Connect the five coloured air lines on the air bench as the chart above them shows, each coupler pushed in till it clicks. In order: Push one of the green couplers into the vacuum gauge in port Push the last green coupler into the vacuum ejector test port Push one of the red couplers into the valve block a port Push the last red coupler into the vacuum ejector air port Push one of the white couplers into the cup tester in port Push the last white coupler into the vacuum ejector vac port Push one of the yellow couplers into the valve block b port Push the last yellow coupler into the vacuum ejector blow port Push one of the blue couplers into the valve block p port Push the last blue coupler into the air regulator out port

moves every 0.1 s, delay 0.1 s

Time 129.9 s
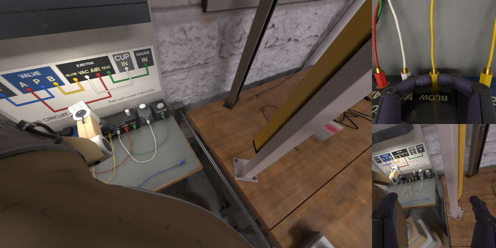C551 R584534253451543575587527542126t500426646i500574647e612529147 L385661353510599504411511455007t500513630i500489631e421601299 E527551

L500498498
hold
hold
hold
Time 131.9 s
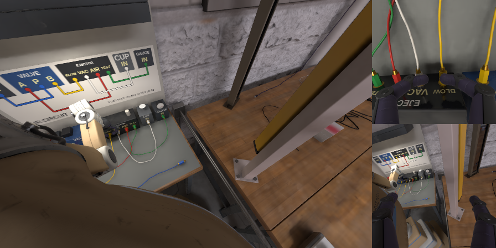C551 R584534253451544575587527542126t500426646i500574647e612529146 L391653351500599510408504460018t500518630i500483631e427607288 E527551

L530489495510508514500
L531490495510509514500
L537490493509511512500
L544489492507514510500e461491473
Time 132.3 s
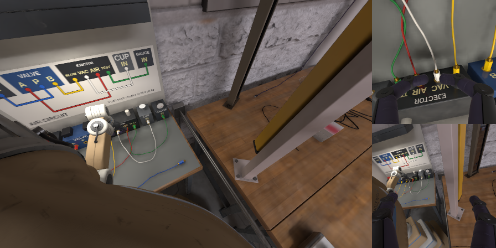C551 R584534253451544575587527542126t500426646i500574647e612529146 L403648350481595525405489470017t500517630i500483631e426611271 E527551

L549490490504516508500e460488489
L552492489502518505500e468488501
L551494487499519502500e487495506
L549495487496519500500e503501506
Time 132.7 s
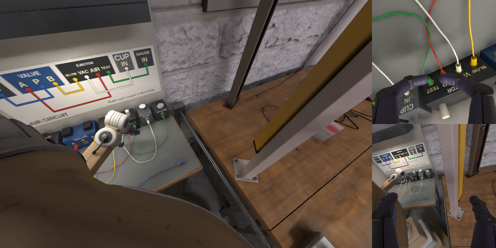C551 R584534253451544575587527542126t500426646i500574647e612529146 L423645346475590536403477489017t500517630i500483631e409606266 E527551

L546496487495519499500e516507503
L545497486494519498500
L542500485493519497500
L539500485493518497500
